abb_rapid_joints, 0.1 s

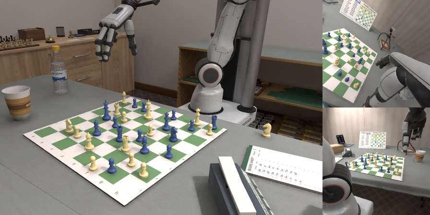R joints 51 -21 115 10 76 -82, 393 -229 209, 0 0 -100, 100 1 0, 136, tips 21 -16 175, 34 148 177, 9 149 178, -14 57 93, -30 55 85. Torso joints 268. Base. Camera 1100 576 415, -71 -59 -38, -64 77 2
MoveAbsJ [51.4,-21.2,115.5,10.3,75.9,-81.6], vmax, fine, tool0;
g_MoveTo 136.3;
Set_thumb [21.3,-15.7,175.2];
Set_index [34.0,148.5,177.0];
Set_middle [8.7,149.0,178.0];
Set_ring [-14.2,56.7,93.4];
Set_little [-30.1,55.4,85.3];
Set_torso [267.9];
Set_base [0.0,0.0,0.0];

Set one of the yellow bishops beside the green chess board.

MoveAbsJ [50.7,-20.7,118.0,11.7,75.1,-85.6], vmax, fine, tool0;
g_MoveTo 120.6;
Set_thumb [21.4,-4.2,176.4];
Set_index [33.9,133.6,177.8];
Set_middle [8.7,137.0,177.9];
Set_ring [-14.2,56.8,93.4];
Set_little [-29.6,55.4,85.0];
Set_base [0.1,0.0,0.0];
